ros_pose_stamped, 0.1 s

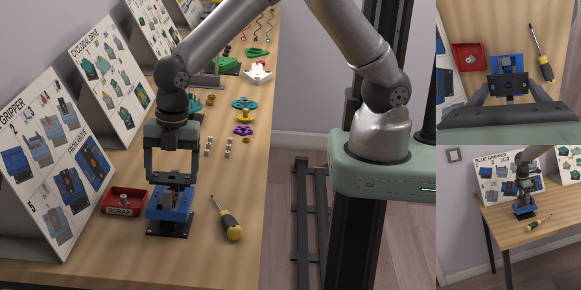R 335 -467 117, 0 1 -100, 1 100 1, 85. Camera 1626 -270 765, -91 -7 -40, -10 99 4
pose: {position: {x: 0.3354, y: -0.4669, z: 0.1172}, orientation: {x: -0.003, y: -1.000, z: -0.003, w: 0.001}}
gripper: {position: 0.0847}

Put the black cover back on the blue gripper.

pose: {position: {x: 0.3376, y: -0.4669, z: 0.1082}, orientation: {x: -0.002, y: -1.000, z: -0.002, w: 0.000}}
gripper: {position: 0.0748}
